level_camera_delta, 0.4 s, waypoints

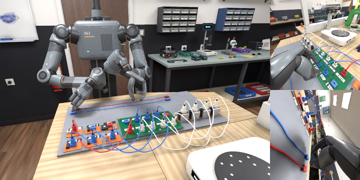R -313 397 677, -65 71 -27, 9 -28 -96, 10, tips 16 28 124, 25 65 125, 6 44 75, -13 40 66. L 10 329 645, -4 86 -52, -100 -5 -1, 10, tips 17 -27 124, 25 -65 125, 6 -44 75, -13 -40 67. Base. Camera 444, 0 41 91, 100 1 0

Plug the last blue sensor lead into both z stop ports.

R500500500500500500501t499500500i500500500m500500500r500500499 L555501549530536481501t500500500i500500500m500500500r500500500 B500500500
